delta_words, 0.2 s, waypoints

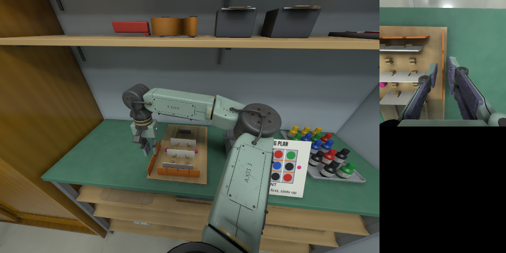R -168 424 399, 0 100 0, -99 0 10, 20. Base. Camera 527, 0 60 80, 100 0 0

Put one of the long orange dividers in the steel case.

R down 15 tipaway 0
